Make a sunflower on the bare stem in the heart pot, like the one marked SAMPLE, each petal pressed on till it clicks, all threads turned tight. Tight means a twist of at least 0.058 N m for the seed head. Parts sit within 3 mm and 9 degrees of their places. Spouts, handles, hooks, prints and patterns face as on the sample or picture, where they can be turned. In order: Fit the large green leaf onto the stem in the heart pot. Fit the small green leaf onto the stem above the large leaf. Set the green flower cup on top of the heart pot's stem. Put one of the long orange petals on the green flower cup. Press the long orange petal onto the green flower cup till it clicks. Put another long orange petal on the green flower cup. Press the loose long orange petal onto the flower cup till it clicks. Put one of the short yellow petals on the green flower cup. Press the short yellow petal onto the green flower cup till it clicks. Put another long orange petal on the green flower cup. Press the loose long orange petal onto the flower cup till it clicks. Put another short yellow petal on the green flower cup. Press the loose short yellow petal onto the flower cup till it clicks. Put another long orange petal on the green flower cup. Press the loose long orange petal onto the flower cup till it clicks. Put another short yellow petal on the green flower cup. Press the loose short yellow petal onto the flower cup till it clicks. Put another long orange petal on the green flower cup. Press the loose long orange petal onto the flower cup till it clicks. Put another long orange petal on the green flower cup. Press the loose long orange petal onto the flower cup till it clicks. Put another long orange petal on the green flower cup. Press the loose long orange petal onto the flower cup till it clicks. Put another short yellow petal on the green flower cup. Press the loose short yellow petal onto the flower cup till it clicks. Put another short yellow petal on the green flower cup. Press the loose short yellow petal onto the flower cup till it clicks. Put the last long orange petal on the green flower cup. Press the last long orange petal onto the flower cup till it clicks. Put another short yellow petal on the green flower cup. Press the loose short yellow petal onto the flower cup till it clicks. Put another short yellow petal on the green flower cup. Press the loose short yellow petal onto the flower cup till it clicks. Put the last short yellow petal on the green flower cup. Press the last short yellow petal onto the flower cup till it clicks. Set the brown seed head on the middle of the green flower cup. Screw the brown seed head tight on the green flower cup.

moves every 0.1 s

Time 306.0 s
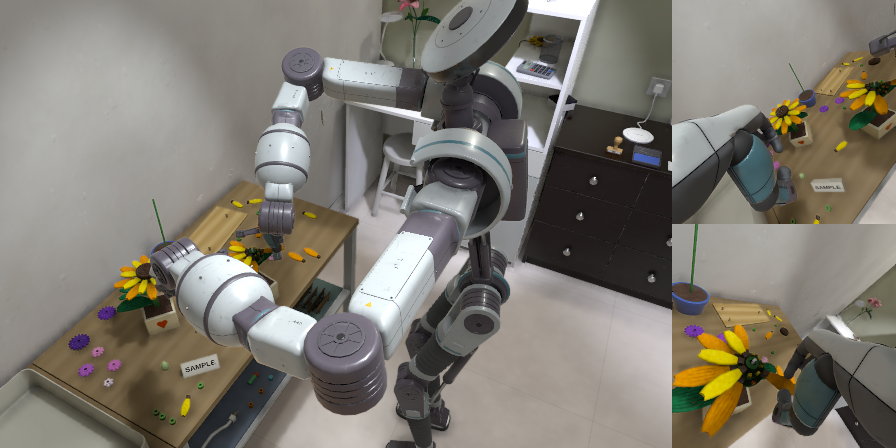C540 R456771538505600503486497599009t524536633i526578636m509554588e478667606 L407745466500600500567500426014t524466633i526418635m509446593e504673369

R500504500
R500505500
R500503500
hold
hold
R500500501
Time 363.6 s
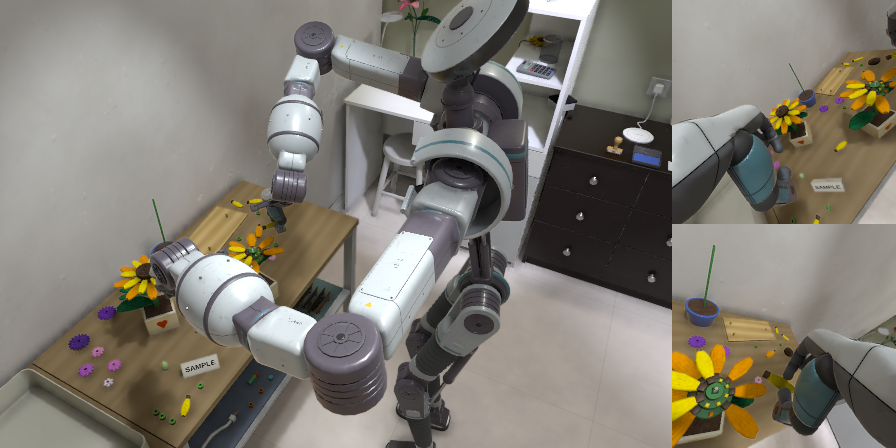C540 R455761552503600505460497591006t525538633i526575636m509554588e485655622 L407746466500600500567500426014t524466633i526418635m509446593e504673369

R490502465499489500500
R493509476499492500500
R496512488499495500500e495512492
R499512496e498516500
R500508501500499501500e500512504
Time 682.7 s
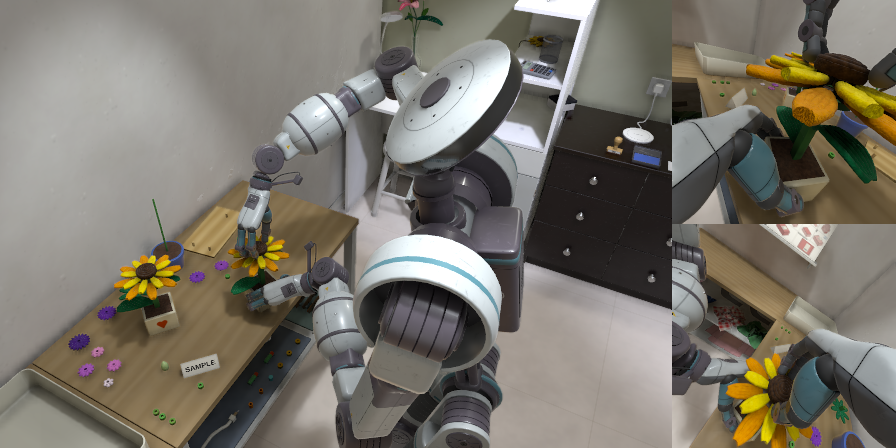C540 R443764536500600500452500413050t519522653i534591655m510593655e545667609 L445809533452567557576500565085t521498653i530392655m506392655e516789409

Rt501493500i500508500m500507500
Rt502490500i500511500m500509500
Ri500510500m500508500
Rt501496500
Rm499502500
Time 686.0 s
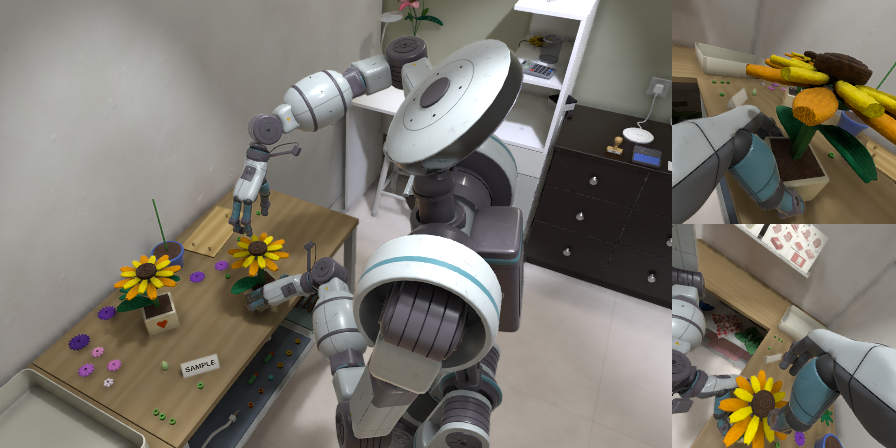C540 R443741537500600500451500413072t521512653i534604655m509604655e551659609 L445809533452567557576500565090t522501653i530390655m506390654e516789409

Lt500508500i500489500m500489500
Lt500510499i500487500m500487500
Lt500510499i500489500m500488500
Li499497501m500492500
Lt500502500i500496500
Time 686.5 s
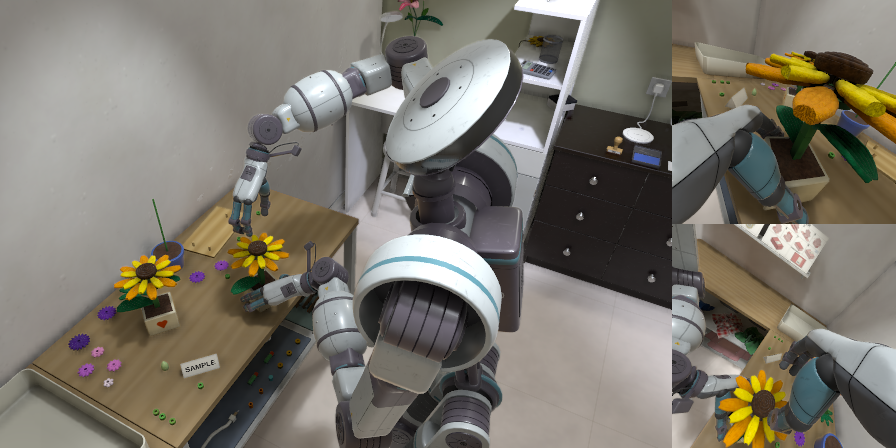C540 R443741537500600500451500413072t521512653i534604655m509604655e551659609 L445809533452567557576500565119t522514652i530375655m505373655e516789409

Li500498499
Lt500498501i500497499
hold
Lt500498501
hold
Lt500498501
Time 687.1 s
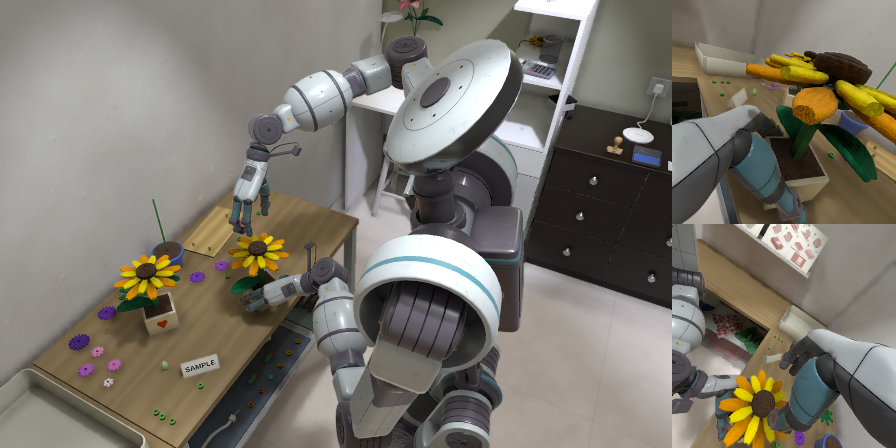C540 R443741537500600500451500413072t521512653i534604655m509604655e551659609 L445809533452567557576500565119t522512652i530372654m505372655e516789409

L502500498t499499500
L505499495
L507499491
L509499488t499497501
L510499486e503503485
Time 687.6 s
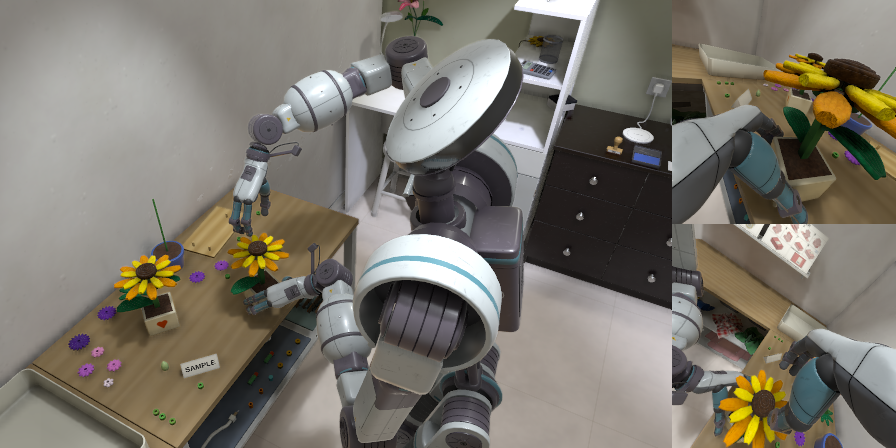C540 R444741537500600500451500413072t521512653i534604655m509604655e551659609 L449808529452567556576500565118t521511653i530372654m505372655e518790407

L511498486
L512497486t500501500
L514495485
R500500500 L513494484t500501500
L511495487t500501500
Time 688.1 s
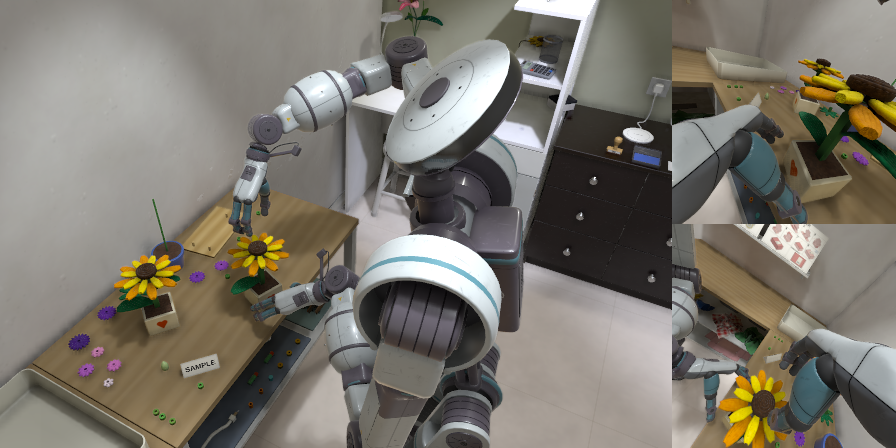C540 R443741537500600500451500413072t521512653i534604655m509604655e551659609 L455806521452567557576500565119t521511653i530372654m505372655e522791398

L506497492
hold
hold
hold
hold
hold
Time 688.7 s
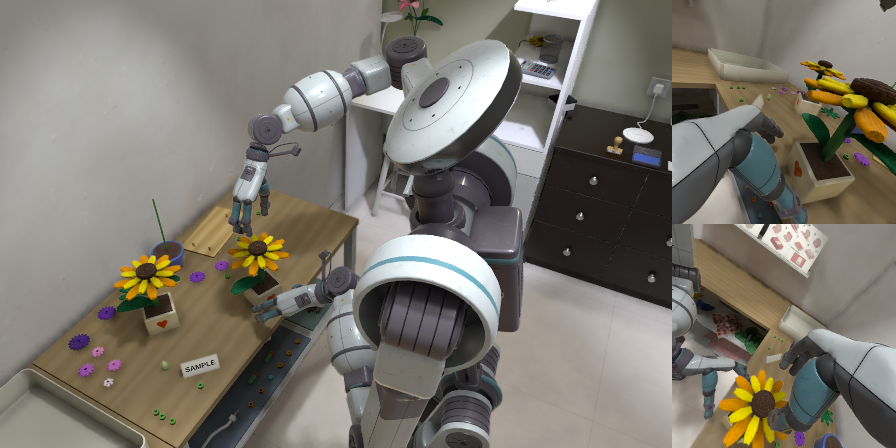C540 R443741537500600500451500413072t521512653i534604655m509604655e551659609 L456806520452567557576500565119t521512652i530372654m505372655e523791397

L500497500502500502500e496499496
L500494500505500504500
L499489500509501507500
L500486501512501510500
L499484501512501511500
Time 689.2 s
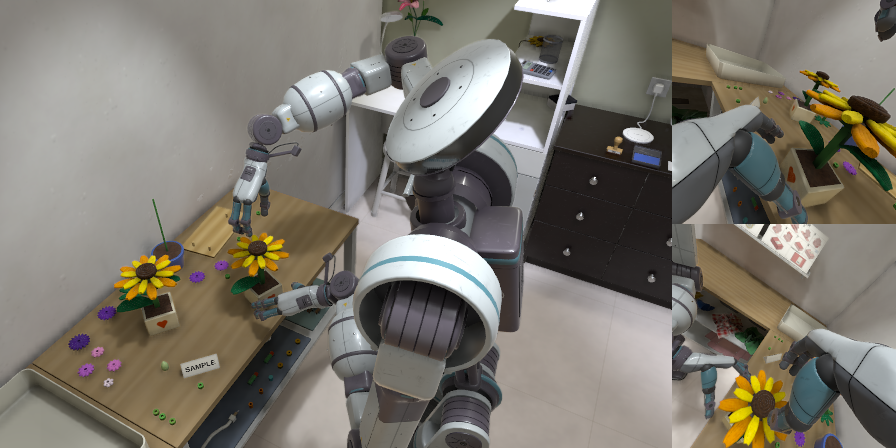C540 R443741537500600500451500413072t521512653i534604655m509604655e551659609 L456801521446555564577500564119t521512652i530372654m505372655e522791392

L498486502511500510500e494500491
L496490505508500507500
L494495507505500503500
L492496509502500501500
L492498509
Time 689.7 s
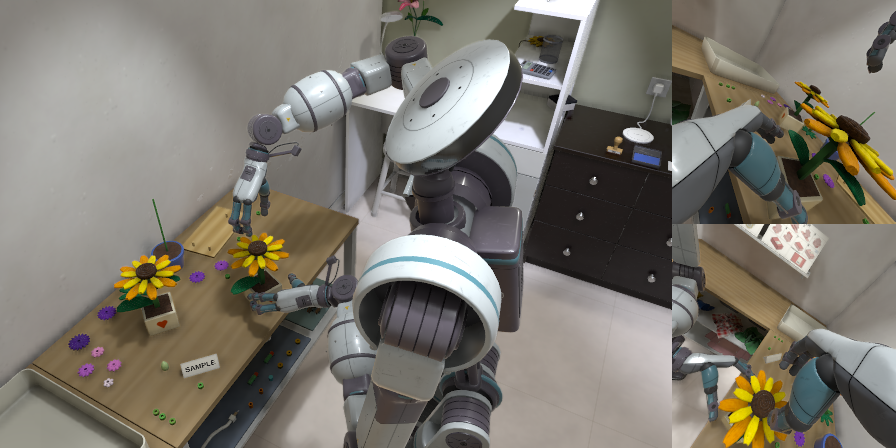C540 R443741537500600500451500413072t521512653i534604655m509604655e551659609 L453795524441541570577500564119t521512652i530372654m505372655e520791392

L493499508
L495500507
L497499504
hold
hold
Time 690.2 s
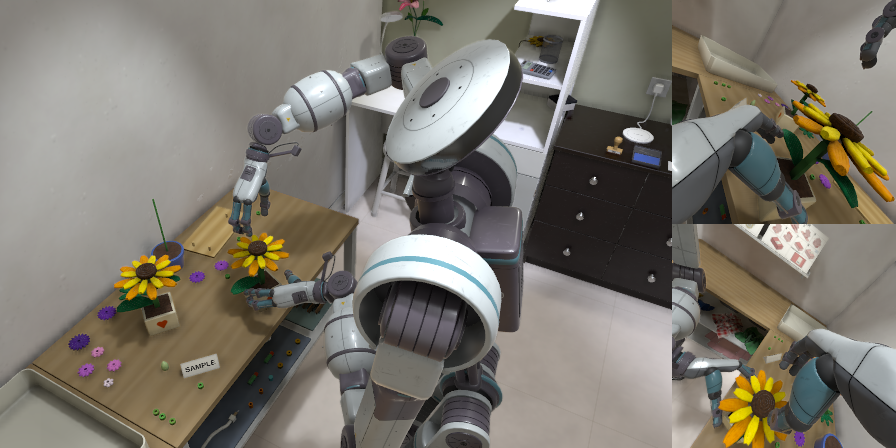C540 R443741537500600500451500413072t521512653i534604655m509604655e551659609 L451795526441541570577500564119t521512652i530372654m505372655e518791395

hold
L499500501
L498500502
L498500503
L498501503
hold
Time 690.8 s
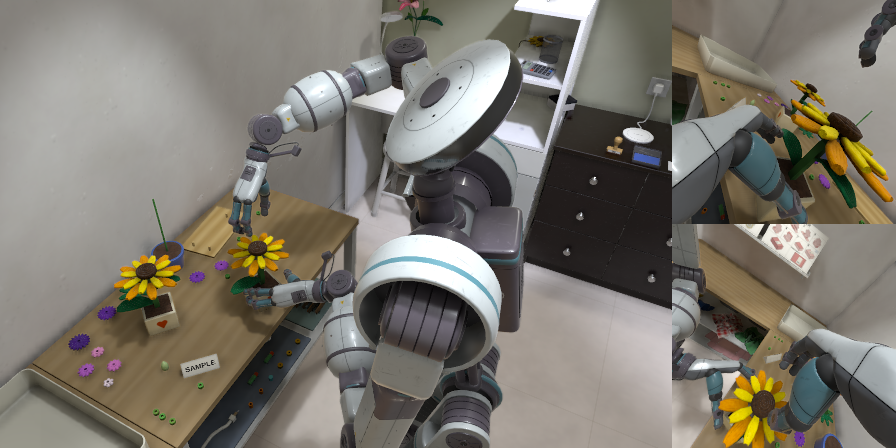C540 R443741536500600500451500413072t521512653i534604655m509604655e551659609 L450795527441541570576500564119t521512652i530371654m505372655e518791396

hold
L499500501
hold
hold
Li500501500
